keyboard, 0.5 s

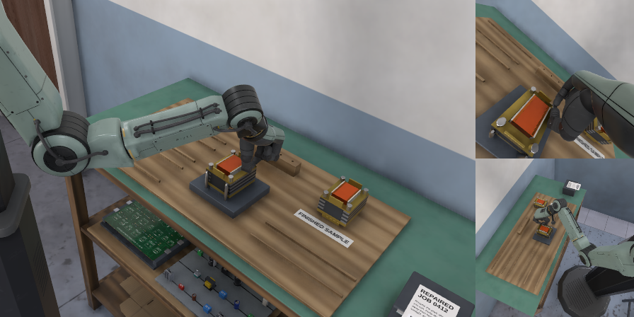R 97 656 860, 0 100 1, 56 0 83, 0, tips 22 44 128, 25 69 130, 8 54 76, -13 50 68. Base. Camera 744, 5 59 80, 100 -9 0

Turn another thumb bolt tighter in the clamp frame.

> thumb 11 -2 1
